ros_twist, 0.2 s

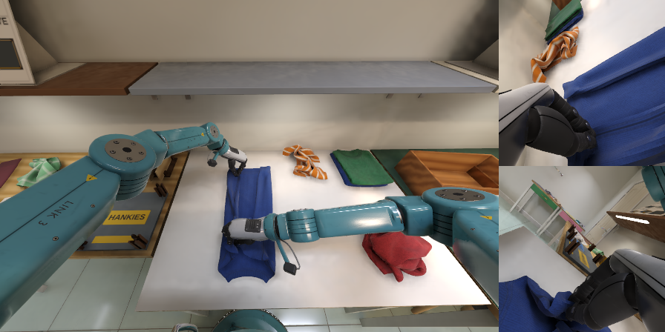R 344 48 832, 7 41 -91, 16 90 42, 1, tips 15 35 125, 21 50 125, 4 53 126. L 626 43 817, -2 8 -100, -32 95 8, 0, tips 16 -42 125, 21 -49 125, 5 -50 127. Base. Head -1 46. Camera 158 -1 1339, 70 -1 -72, -2 -100 0

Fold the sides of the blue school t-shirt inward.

right_twist: {linear: {x: 0.000, y: -0.022, z: -0.049}, angular: {x: 0.20, y: -0.04, z: 0.00}}
right_gripper: {position: 0.000}
right_thumb: {thumb_x: 0.000, thumb_y: 0.000, thumb_z: 0.000}
right_index: {index_x: 0.000, index_y: 0.000, index_z: 0.000}
right_middle: {middle_x: 0.000, middle_y: 0.000, middle_z: 0.000}
left_twist: {linear: {x: -0.003, y: -0.037, z: -0.029}, angular: {x: 0.05, y: 0.04, z: 0.07}}
left_gripper: {position: 0.000}
left_thumb: {thumb_x: 0.000, thumb_y: 0.000, thumb_z: 0.000}
left_index: {index_x: 0.000, index_y: 0.000, index_z: 0.000}
left_middle: {middle_x: 0.000, middle_y: 0.000, middle_z: 0.000}
cmd_vel: {linear: {x: 0.000, y: 0.000}, angular: {z: 0.00}}
head: {pan: 0.00, tilt: 0.00}
